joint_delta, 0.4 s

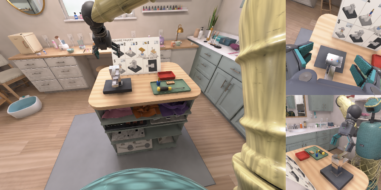R joints 142 3 56 88 118 59 65, 777 156 241, 49 5 -87, 10 -100 0, 112. Torso joints 503. Base. Camera 132 -34 463, 76 -2 -65, -4 -100 -2

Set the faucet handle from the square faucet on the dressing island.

R497504489520487482516477 B500500500
